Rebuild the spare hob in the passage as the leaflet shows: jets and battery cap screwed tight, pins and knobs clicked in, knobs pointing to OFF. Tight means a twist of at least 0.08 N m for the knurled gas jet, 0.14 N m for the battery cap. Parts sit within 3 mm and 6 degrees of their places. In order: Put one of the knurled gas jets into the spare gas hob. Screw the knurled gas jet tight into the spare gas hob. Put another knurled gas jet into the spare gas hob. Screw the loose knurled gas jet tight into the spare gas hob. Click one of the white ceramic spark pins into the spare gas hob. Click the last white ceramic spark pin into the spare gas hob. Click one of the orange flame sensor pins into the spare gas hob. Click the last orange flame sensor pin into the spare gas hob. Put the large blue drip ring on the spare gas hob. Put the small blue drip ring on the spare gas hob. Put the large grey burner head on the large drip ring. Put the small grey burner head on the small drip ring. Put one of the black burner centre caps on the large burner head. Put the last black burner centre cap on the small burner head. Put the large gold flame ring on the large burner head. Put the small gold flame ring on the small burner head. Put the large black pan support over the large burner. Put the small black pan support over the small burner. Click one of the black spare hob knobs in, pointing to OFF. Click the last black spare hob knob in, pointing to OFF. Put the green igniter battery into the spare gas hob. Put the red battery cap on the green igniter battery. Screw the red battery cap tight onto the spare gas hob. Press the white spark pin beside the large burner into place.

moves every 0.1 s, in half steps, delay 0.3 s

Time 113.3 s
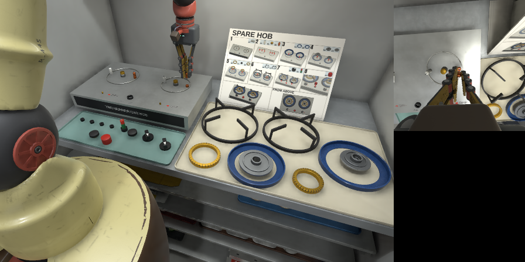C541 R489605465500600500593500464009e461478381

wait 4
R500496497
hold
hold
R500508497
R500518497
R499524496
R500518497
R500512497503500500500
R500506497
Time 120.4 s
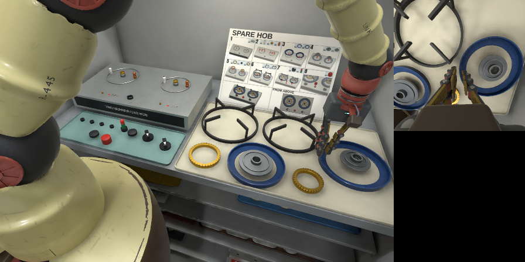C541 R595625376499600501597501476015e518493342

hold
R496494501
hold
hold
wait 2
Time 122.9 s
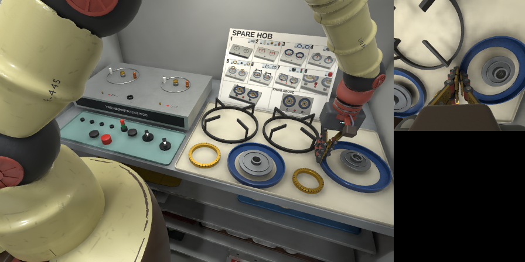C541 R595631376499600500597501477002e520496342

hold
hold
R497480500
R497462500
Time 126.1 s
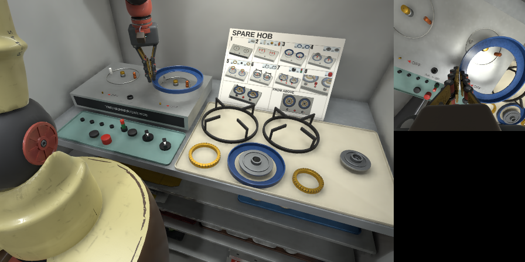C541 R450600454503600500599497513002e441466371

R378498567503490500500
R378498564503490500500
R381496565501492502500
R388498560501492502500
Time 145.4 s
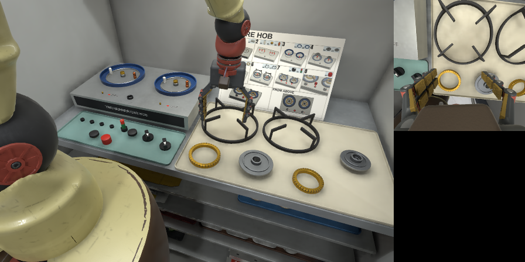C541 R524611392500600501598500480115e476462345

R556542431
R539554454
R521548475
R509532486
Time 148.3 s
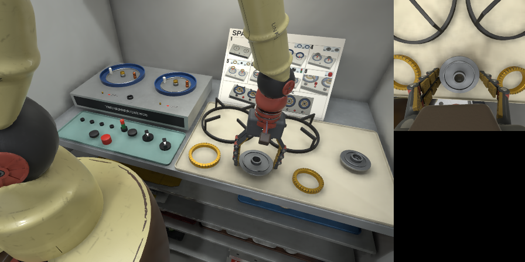C541 R543633371500600500597500477103e495476342

R498490497
R498482497500500500490
R499476498
R497478500
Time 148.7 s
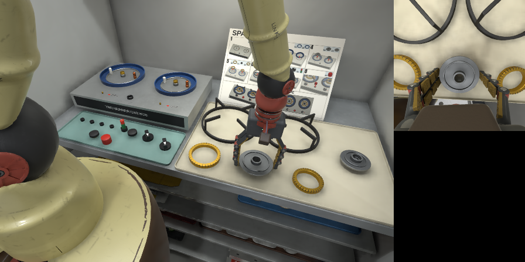C541 R543633371500600500597500477102e495476342

R497484500
hold
hold
hold
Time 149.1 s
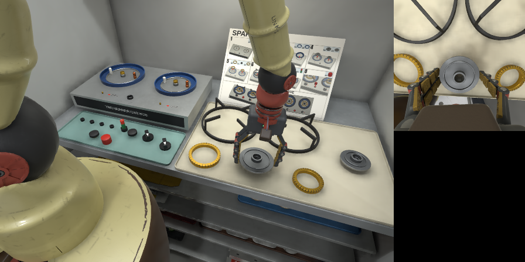C541 R543630371500600500597500477102e494473341

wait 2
R499482498
R497466500
R494444505
R484432512500498500500
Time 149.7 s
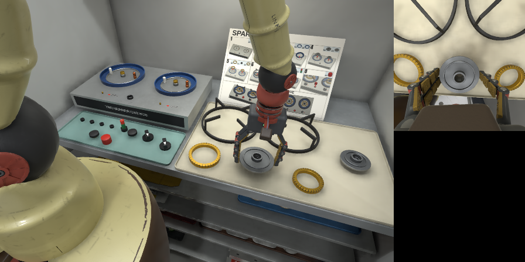C541 R543630371500600500597500477102e494473341

R459436535500494500500
R432450562500492500500
R413466581498490501500
R406476589500488503500
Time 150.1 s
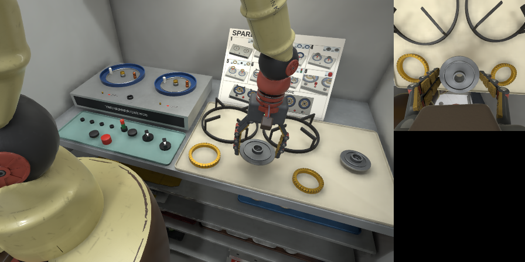C541 R542620372500600500597500477102e488467338

R405482587501488502500
R405482587502490503500
R402482586502490503500
R403484588501488502500
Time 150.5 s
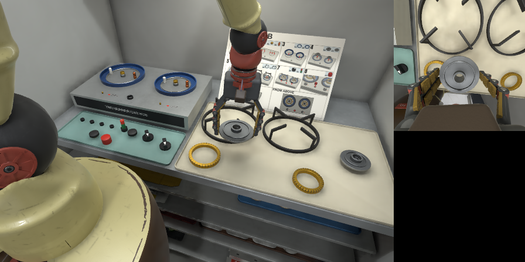C541 R523612390501600499599499485102e474462345

R403484588501488502500
R403484588502488503500
R405484590502488503500
R405484590501488502500
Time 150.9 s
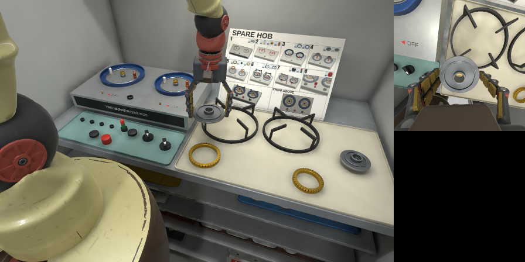C541 R506610407501600499600499492102e466461351

R405484590501490502500
R405486590502490503500
R406486589502488503500
R406486589501488502500
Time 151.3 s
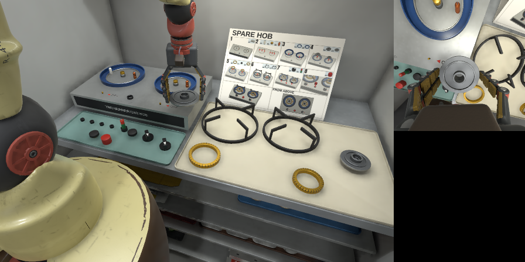C541 R486607426501600499600499500102e457462359

R406486589503490500500
R406486589502490503500
R406486589502488503500
R407486590501488502500
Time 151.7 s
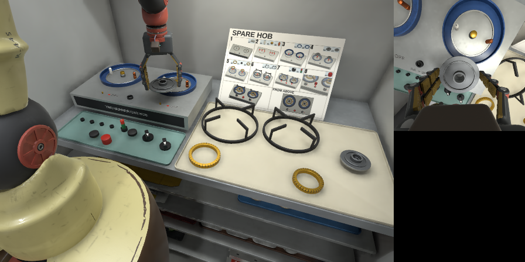C541 R463604447501600499600500509102e446467371

R406490589501488502500
R408492587502488503500
R411494585504490502500
R416498579503490500500
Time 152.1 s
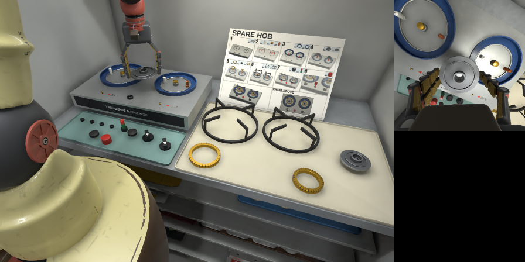C541 R443602466500600499599500517102e437474382

R431506565503492500500
R448514551501494502500
R466516532502496503500
R479510518
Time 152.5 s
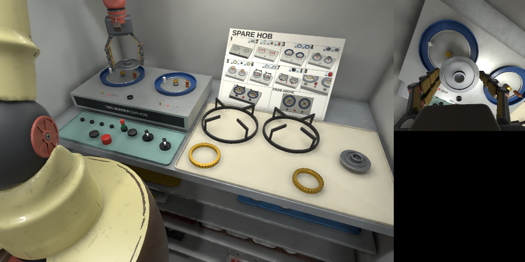C541 R424602484500600499597500525102e429484392

R493502508503498500500
R500496500
hold
hold
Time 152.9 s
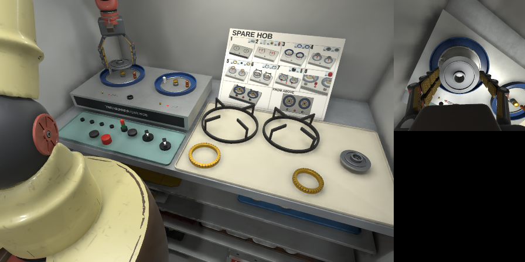C541 R417605491499600500596501527102e426489396

hold
hold
R505494496
hold
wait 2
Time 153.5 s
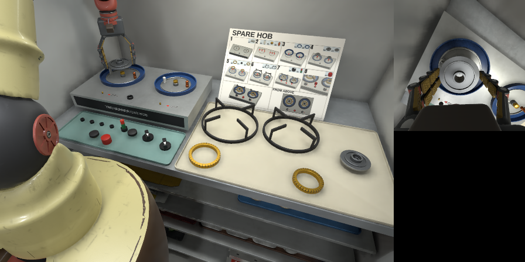C541 R417606491500600500596500528102e426489396

hold
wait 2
R502508496
R501518494
R501522494
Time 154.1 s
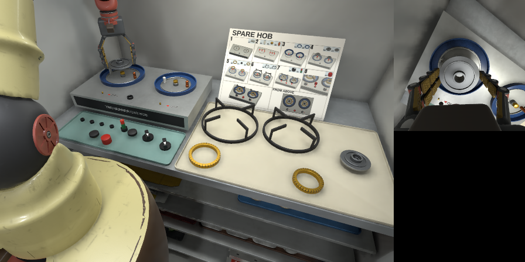C541 R417605491500600500596500527102e426489396

R500516497
R502514496
R502514496
R502512496
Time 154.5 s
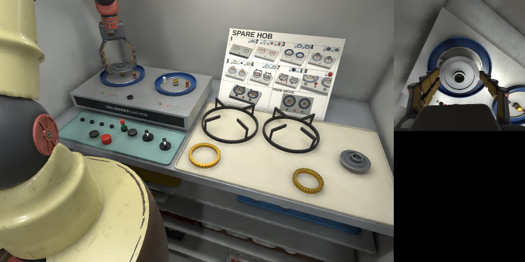C541 R417610491500600500596500527102e426491397

R502512496
R500512497
R500510497
R502504499
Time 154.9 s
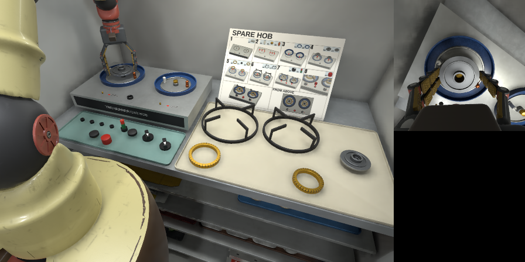C541 R417614490500600500596500528102e426493398

hold
hold
R503498498500500500513
hold
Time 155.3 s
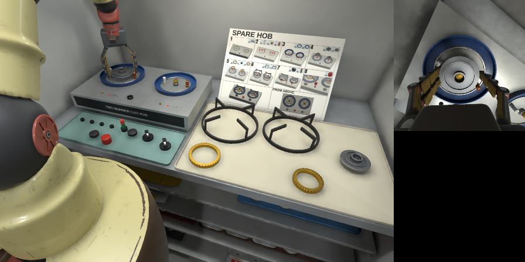C541 R417615490500600500596500527102e426494399

R500496497
R500496497
hold
hold
hold
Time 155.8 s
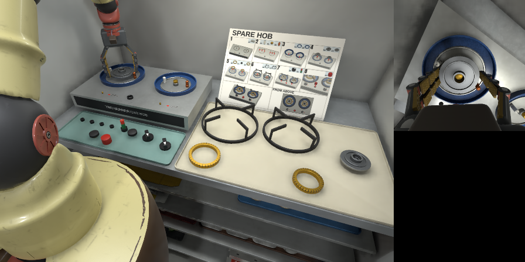C541 R417616491500600500596500527107e426494399

hold
R502482496
R502464496
R510440493
R524432482498500501480
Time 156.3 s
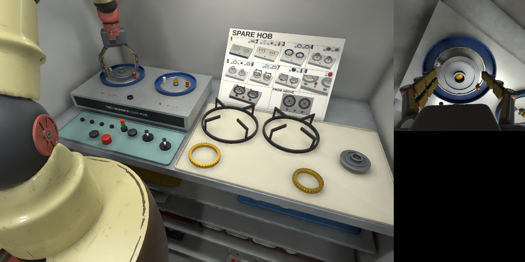C541 R417615490500600500596500527115e426494399

R558446465498502501500
R591470445500504500500
R612488433500506500500
R617492429500506500500
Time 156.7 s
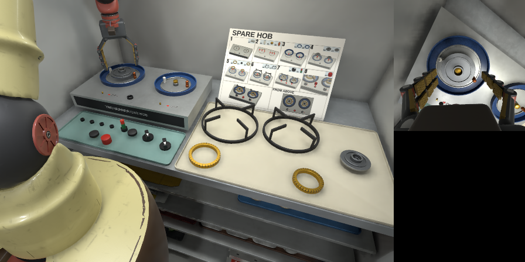C541 R419606489500600500596500527115e428488395

R617496429499506498500
R615498431499506498500
R615496431499506498500
R616496428
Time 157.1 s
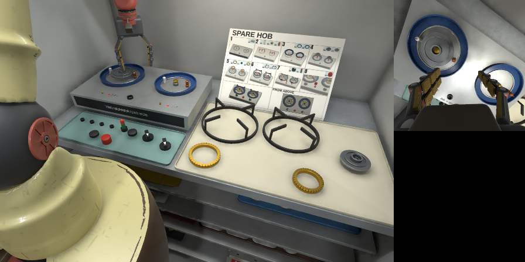C541 R444602475499600501597501524095e441476384

R618496428499504498500
R618498428499506498500
R617498429499506498500
R618496431499506498500
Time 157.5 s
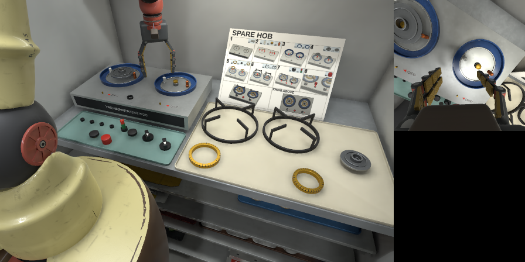C541 R465602462499600501598501521095e449472378

R618498431499506498500
R617502429499506498500
R617506429499506498500
R615508431499506498500
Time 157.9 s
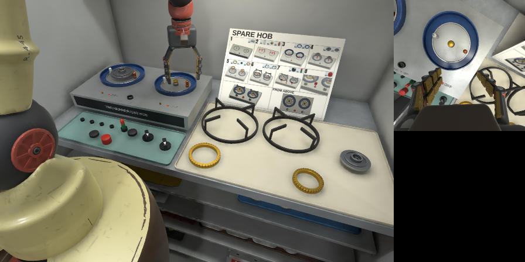C541 R490602448499600500599501517095e460468370

R615510431499506498500
R616510432
R616508432500504497500
R615508431500506497500
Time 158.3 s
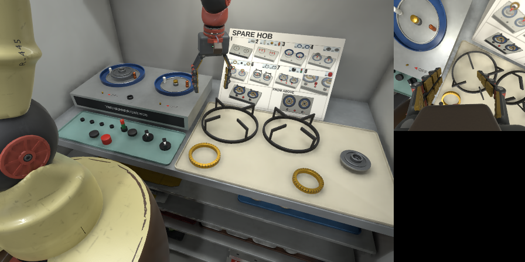C541 R515604433499600500599501512095e472468364

R615508431500506497500
R614510432499506498500
R615510433499506498500
R615510433499506496500
